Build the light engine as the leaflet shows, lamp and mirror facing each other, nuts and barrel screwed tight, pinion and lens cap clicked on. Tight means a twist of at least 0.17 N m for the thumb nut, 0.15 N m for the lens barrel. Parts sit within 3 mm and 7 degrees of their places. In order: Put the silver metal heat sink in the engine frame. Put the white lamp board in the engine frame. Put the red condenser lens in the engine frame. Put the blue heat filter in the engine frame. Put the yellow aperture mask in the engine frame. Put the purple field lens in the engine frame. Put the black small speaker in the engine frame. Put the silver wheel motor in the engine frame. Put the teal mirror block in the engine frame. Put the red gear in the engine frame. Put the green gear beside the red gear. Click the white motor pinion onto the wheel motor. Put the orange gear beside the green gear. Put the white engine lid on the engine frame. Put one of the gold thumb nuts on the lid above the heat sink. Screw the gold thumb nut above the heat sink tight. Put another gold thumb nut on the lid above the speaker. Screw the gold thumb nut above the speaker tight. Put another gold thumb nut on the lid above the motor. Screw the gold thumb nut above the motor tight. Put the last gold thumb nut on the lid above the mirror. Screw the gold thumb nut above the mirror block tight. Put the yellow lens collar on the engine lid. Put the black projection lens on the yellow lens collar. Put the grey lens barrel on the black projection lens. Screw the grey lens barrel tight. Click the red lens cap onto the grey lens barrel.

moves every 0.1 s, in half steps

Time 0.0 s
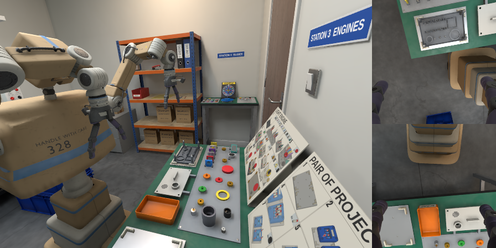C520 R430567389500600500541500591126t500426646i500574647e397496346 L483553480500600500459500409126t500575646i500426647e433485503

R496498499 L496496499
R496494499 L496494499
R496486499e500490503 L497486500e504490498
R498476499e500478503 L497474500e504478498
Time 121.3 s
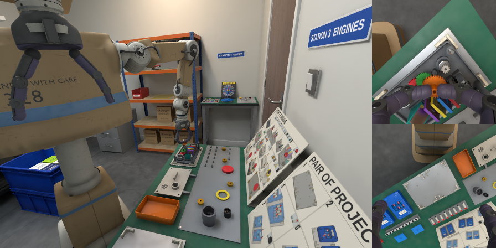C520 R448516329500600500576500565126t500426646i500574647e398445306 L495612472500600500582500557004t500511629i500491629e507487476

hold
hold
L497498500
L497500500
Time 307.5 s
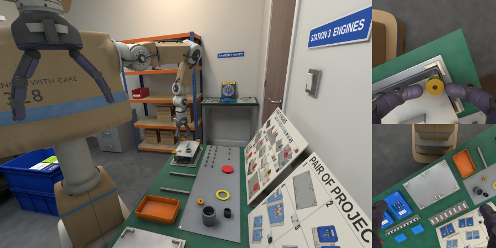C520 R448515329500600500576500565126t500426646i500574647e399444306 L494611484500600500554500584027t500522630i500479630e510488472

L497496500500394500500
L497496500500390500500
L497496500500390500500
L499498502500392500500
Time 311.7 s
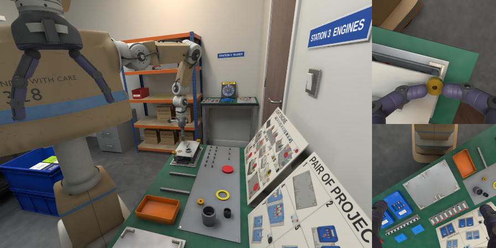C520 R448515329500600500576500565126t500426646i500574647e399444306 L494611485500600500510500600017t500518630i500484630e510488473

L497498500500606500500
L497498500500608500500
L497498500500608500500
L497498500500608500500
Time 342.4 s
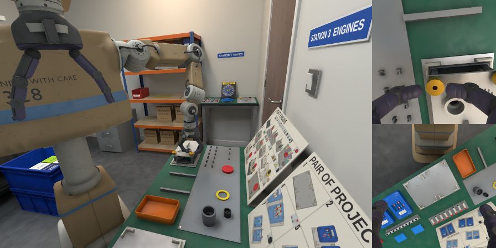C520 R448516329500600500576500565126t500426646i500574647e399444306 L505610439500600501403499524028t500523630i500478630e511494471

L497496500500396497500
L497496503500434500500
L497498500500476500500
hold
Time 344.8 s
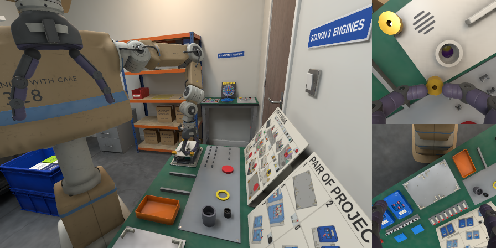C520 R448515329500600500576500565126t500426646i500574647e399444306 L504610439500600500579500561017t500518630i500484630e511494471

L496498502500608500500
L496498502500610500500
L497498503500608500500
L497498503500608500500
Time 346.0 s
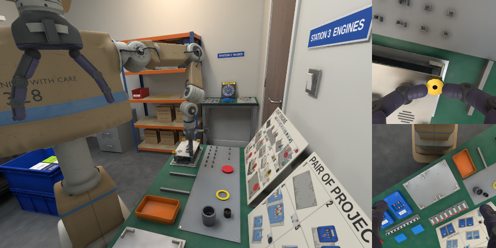C520 R448516329500600500576500565126t500426646i500574647e399444306 L505610440500600501487501401017t500518630i500485631e512494470

L497498500500608500500
L498498499500608500500
L497496500500602500500
L497496500500564500500
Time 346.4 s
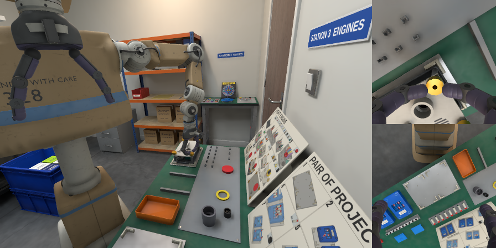C520 R448515329500600500576500565126t500426646i500574647e399444306 L505610440500600501425501434017t500518630i500485631e512494470

L497498500500524500500
hold
hold
L497496500500498500500t500494497i500509495
L497496500500490500500t500498499i500503499
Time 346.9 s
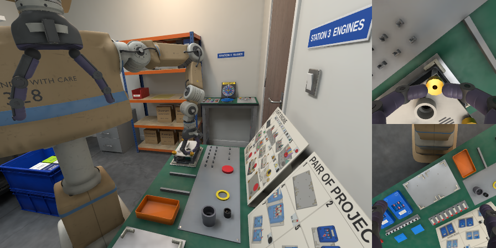C520 R448516329500600500576500565126t500426646i500574647e399444306 L505610440500600501422501437017t500518630i500485631e512494470

L497498500500454500500t500501500i500499500
L497498500500412500500t500503500i500497500
L497498500500390500500t500505500i500495500
L497496500500384500500t500503500i500495500
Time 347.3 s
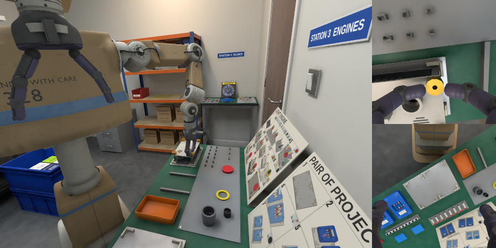C520 R448515329500600500576500565126t500426646i500574647e399444306 L505610440499600501473500404024t500522630i500481631e512494470

L497496500500386497500t500501500
L496496499500384497500
L494498500500386500500
L496498502500384500500
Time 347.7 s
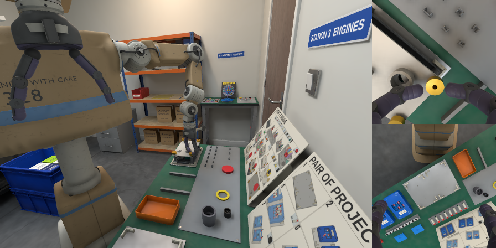C520 R448515329500600500576500565126t500426646i500574647e399444306 L504610440500600500553501415026t500522630i500479631e512493470

L497496500500386500500
L497496497500384500500
L496498499500386500500
L497498500501384498500
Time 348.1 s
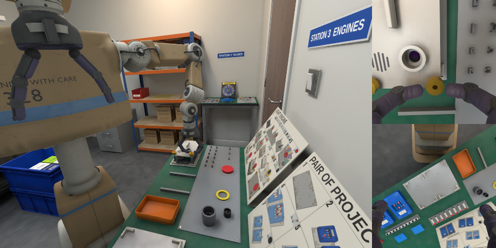C520 R448515329500600500576500565126t500426646i500574647e399444306 L504610439500600500598500482027t500522630i500479631e512493470

L497496500501384498500
L497496497500384500500
L498498499498386499500
L498498499498384499500
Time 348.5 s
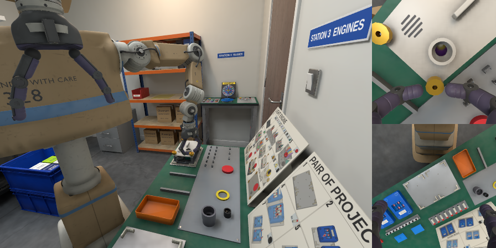C520 R448515329500600500576500565126t500426646i500574647e399444306 L504610439500600500579500562027t500522630i500479631e512494470

L497496500500384500500
L498496499500386500500
L500498500500384500500
L500498500500384500500
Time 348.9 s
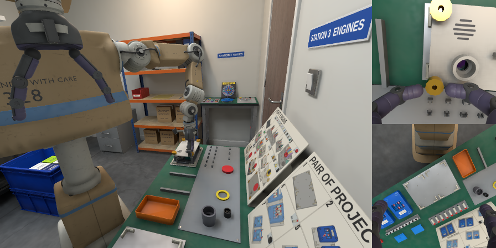C520 R448515329500600500576500565126t500426646i500574647e399444306 L505610439500600501507499600027t500522630i500479631e512494470

L497496500500384500500
L497496500498386499500
L497496500500384497500
L499498502500384500500
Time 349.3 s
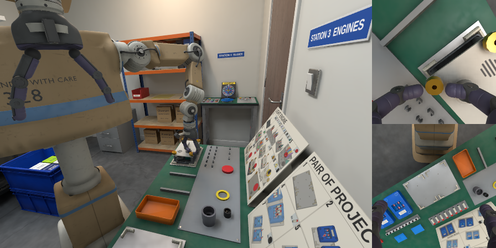C520 R448515329500600500576500565126t500426646i500574647e399444306 L505610439500600501431500572027t500522630i500479631e512494470

L499498502500384500500
L499498502500386500500
L497496500500384500500
L497496500498390499500
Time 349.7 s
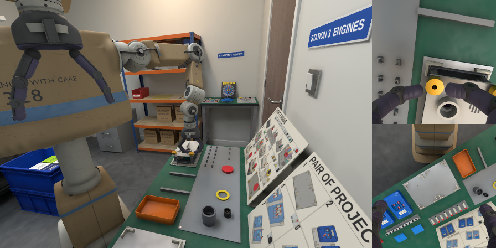C520 R448515329500600500576500565126t500426646i500574647e399444306 L505610439500600501400499509027t500522630i500479631e512494470

L497496500500430497500
L497498500501474498500
L497498500
hold
Lt500493500i500505500
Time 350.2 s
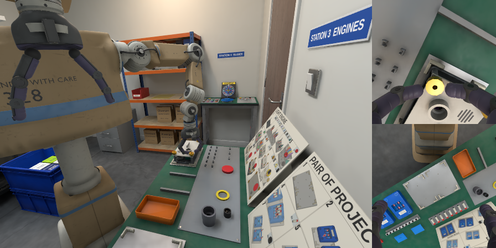C520 R448515329500600500576500565126t500426646i500574647e399444306 L505610439500600501403500477027t500522630i500479631e512494470

L497496500500502500500
L497496500500504500500i500505500
Lt500502500i500505500
L500498500500510500500t500500498i500504498
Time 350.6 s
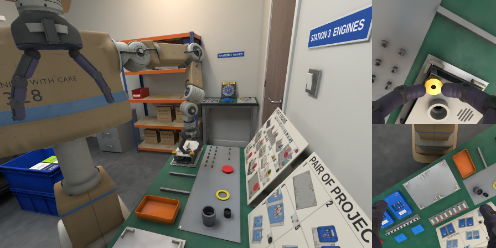C520 R448515329500600500576500565126t500426646i500574647e399444306 L505610439500600501402500479018t500518631i500483632e512494470

L497498500500542500500t500497497i500508496
L496498499500580500500t500492495i500511493
L496496499500600500500
L497496497500604500500t500491496i500512493
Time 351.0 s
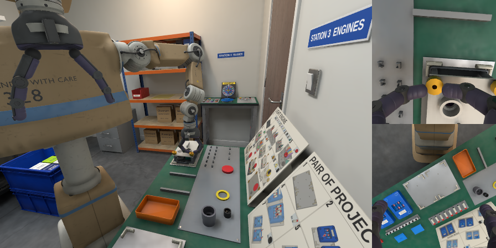C520 R448515329500600500576500565126t500426646i500574647e399444306 L505610439500600501404500527017t500518630i500484631e512494470

L497496497500606500500
L497496497500608500500
L497498500502610501500
L497498500502608501500
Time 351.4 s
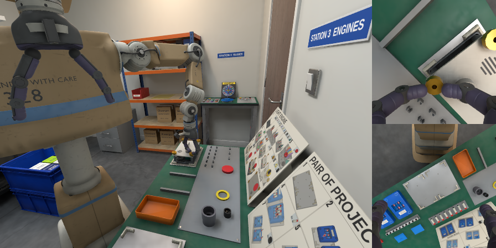C520 R448515329500600500576500565126t500426646i500574647e399444306 L505610439500600501450499587017t500517630i500484631e512494470

L497498500500608500500
L496498499500610500500
L494498500500608500500
L496498502502610501500
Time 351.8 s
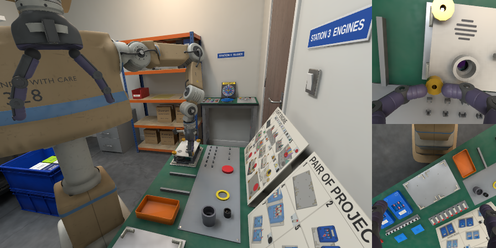C520 R448515329500600500576500565126t500426646i500574647e399444306 L505610439500600501525499597017t500517630i500484631e512494470

L496498502502610501500
L496498502500608500500
L495498503500610500500
L495498503500610500500
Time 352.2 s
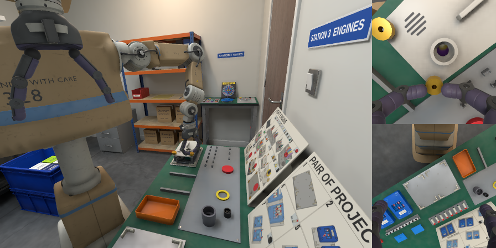C520 R448515329500600500576500565126t500426646i500574647e399444306 L505610439500600500587500550017t500517630i500484631e512494470

L495498503502606501500
L496498505502606501500
L496498505500610500500
L496498505500608500500
